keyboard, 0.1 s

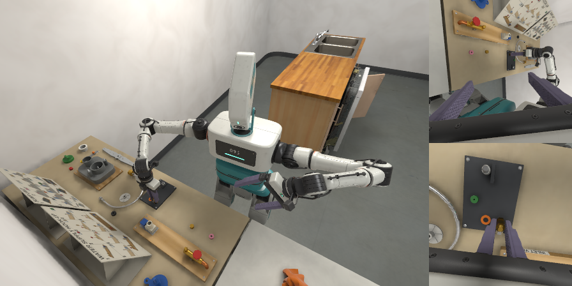R -374 990 701, 0 100 0, 84 0 -54, 20. L 96 718 509, -72 63 30, -58 -78 23, 128. Base. Camera 1033, -3 65 76, 100 5 0

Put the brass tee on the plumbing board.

R> r6 x20
